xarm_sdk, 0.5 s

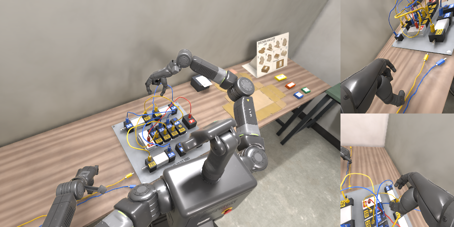R 507 7 1151, -24 18 -95, 60 80 0, 45, tips 15 16 124, 23 76 125, 7 77 125, -9 41 66, -21 39 60. L 256 385 930, 2 -4 -100, -91 41 -3, 39, tips 15 -10 115, 15 -84 117, 6 -44 74, -10 -40 66, -22 -39 59. Base. Camera -171 291 1863, 56 -32 -76, -39 -92 10
right.set_servo_cartesian([507.1, 7.0, 1151.4, 179.8, -17.6, 143.5])
right.set_gripper_position(401)
right.move_thumb(14.9, 16.5, 124.0)
right.move_index(23.4, 76.4, 125.3)
right.move_middle(6.5, 77.2, 125.4)
right.move_ring(-9.5, 40.7, 65.7)
right.move_little(-21.2, 39.0, 59.6)
left.set_servo_cartesian([255.5, 385.2, 930.0, -178.1, -1.5, -114.0])
left.set_gripper_position(348)
left.move_thumb(15.2, -9.7, 115.2)
left.move_index(14.9, -84.4, 116.6)
left.move_middle(6.5, -43.5, 74.3)
left.move_ring(-9.6, -39.9, 66.1)
left.move_little(-21.6, -38.6, 59.4)
base.move(0.0, 0.0, 0.0)

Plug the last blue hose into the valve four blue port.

right.set_servo_cartesian([507.5, 7.2, 1151.2, 179.8, -17.6, 143.5])
right.set_gripper_position(398)
right.move_thumb(14.9, 16.4, 124.0)
right.move_middle(6.5, 77.3, 125.3)
right.move_ring(-9.5, 40.6, 65.6)
right.move_little(-21.8, 39.7, 59.0)
left.set_servo_cartesian([239.2, 394.1, 905.3, -180.9, 0.1, -109.9])
left.set_gripper_position(350)
left.move_thumb(14.6, -9.4, 115.4)
left.move_index(14.8, -84.4, 116.8)
left.move_middle(6.5, -43.6, 74.4)
left.move_ring(-9.7, -40.2, 65.5)
left.move_little(-21.4, -38.6, 59.5)
base.move(0.1, -0.1, 0.0)
